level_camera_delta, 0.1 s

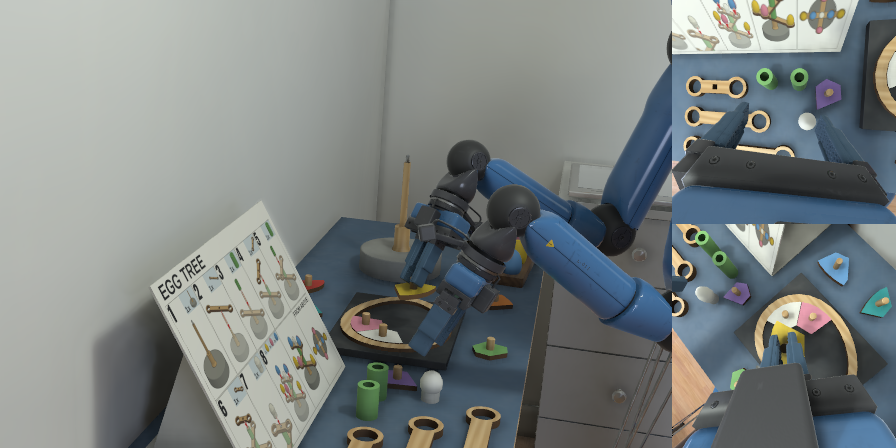R 161 568 1625, -40 83 -39, -70 -1 71, 13. L 166 573 1369, -47 88 -4, 34 23 91, 94. Base. Camera 686, 1 28 96, 100 -5 0

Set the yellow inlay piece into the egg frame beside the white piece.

R507529473500498500488 L500500500 B500500500
